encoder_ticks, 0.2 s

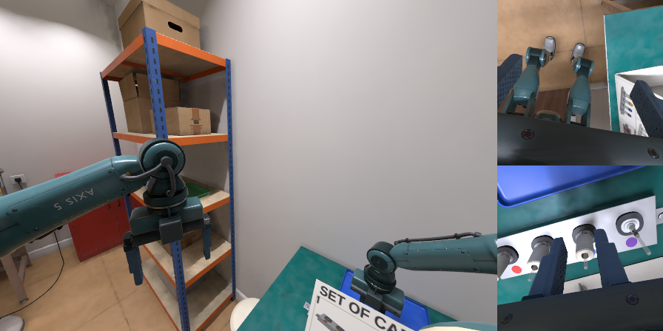R joints 27 103 -65 107 92 -51 78, 269 -530 86, 1 0 -100, -95 -32 -1, 29. L joints 98 5 -72 84 -83 109 -98, 414 -43 372, 0 0 -100, 0 -100 0, 110. Torso joints 454. Base. Camera 112 -43 633, 86 -45 -24, -47 -88 0
2357,3224,1307,3264,3092,1471,2930,29,3166,2099,1226,3007,1101,3288,936,110,454,0,0,2048

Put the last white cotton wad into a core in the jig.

2369,3194,1330,3144,3152,1427,2877,31,3166,2099,1226,3007,1101,3288,936,110,454,0,0,2048
